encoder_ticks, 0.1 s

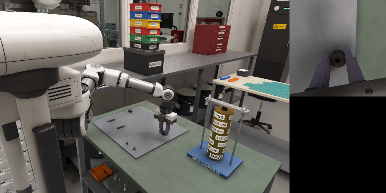R joints -49 98 102 101 84 77 -54, 750 1 886, 0 0 -100, 7 -100 0, 26. Torso joints 665. Base. Camera 8 -515 1440, 69 62 -37, 68 -73 4
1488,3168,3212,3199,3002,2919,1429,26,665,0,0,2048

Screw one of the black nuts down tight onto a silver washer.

1508,3208,3167,3195,2953,2957,1405,16,665,0,0,2048
